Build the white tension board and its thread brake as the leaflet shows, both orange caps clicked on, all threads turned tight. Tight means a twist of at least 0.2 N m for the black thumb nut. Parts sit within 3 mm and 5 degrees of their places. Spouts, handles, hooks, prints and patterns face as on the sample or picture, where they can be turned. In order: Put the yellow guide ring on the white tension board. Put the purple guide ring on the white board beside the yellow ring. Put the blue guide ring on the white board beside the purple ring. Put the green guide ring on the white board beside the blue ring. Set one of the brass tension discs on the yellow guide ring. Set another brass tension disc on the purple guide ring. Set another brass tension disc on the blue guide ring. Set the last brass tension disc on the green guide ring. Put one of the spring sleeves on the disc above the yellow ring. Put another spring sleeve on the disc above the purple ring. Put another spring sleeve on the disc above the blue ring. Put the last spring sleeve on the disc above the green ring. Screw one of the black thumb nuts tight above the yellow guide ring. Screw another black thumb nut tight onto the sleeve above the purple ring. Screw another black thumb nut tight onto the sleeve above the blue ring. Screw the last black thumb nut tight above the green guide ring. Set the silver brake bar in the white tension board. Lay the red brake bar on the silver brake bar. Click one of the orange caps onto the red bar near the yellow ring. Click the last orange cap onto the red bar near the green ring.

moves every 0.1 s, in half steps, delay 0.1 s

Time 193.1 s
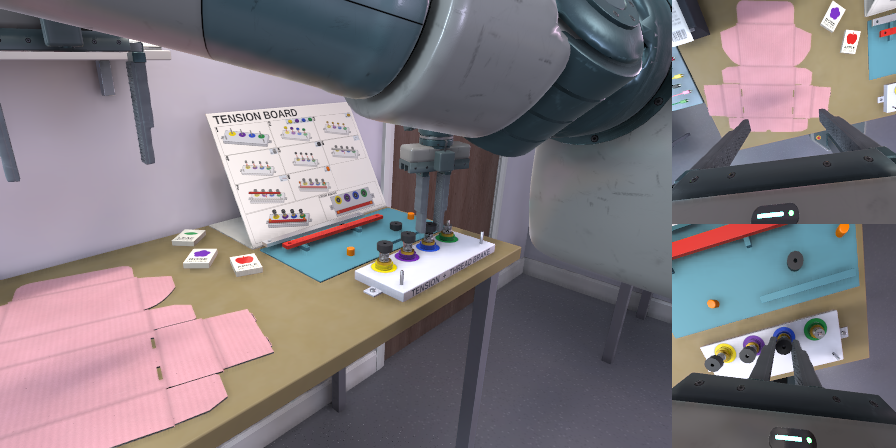C520 R553581458500600500599500512029e622509507 L432529374500600500580500560128e442475290

R503498499500646500500
R503498499500648500500e499516497
R503498499500648500500
R503498499500648500500
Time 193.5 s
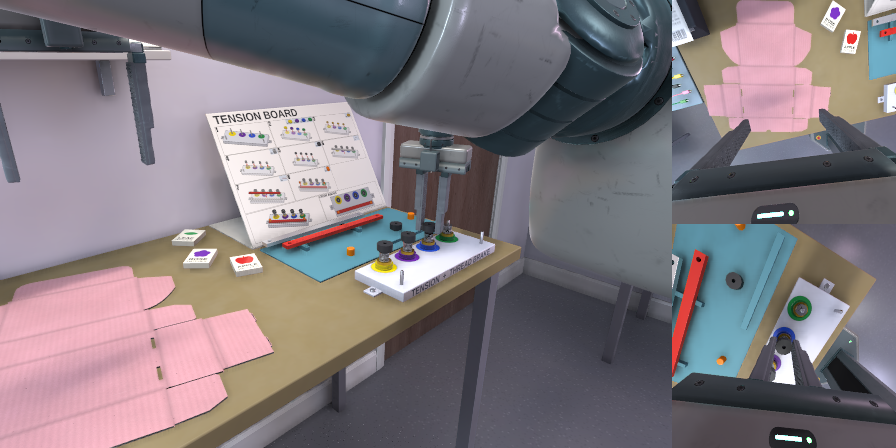C520 R553581458500600500582500443029e623512507 L432529374500600500580500560128e442475290

R503498499500646500500
R503498499500646500500e501516498
R503498499500646500500
R503498499500648500500
